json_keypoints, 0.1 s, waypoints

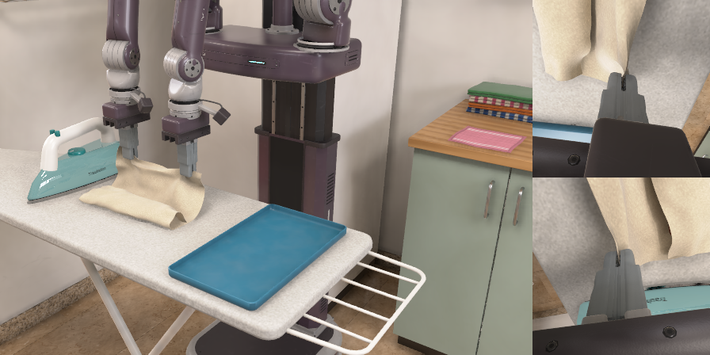R 402 -107 975, 0 0 -100, 100 -4 0, 2. L 400 70 975, 1 -1 -100, -100 4 -1, 2. Base. Camera 1226 852 1425, -76 -53 -38, -58 82 1
{"right": {"points": [402.4, -106.7, 1094.8, 391.2, -106.3, 974.8, 413.2, -107.1, 974.7]}, "left": {"points": [399.5, 71.0, 1094.9, 389.1, 70.8, 974.9, 411.0, 69.9, 975.0]}, "base": [0.0, 0.0, 0.000]}

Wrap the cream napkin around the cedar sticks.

{"right": {"points": [469.8, -106.3, 1096.0, 459.5, -106.5, 976.0, 479.5, -107.2, 976.0]}, "left": {"points": [467.3, 71.4, 1105.9, 458.0, 70.9, 985.9, 478.0, 70.0, 986.0]}, "base": [0.0, -0.4, 0.000]}
